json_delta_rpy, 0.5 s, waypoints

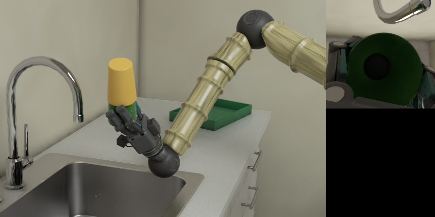R 768 -237 248, 48 38 79, -14 92 -36, 72. Camera 504 1054 598, 11 -96 -26, -99 -12 3

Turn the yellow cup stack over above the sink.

{"arm": {"position": {"x": 0.0, "y": -1.4, "z": 15.2}, "rotation": {"roll": 16.9, "pitch": 1.4, "yaw": 12.7}, "grip": 0.59}}
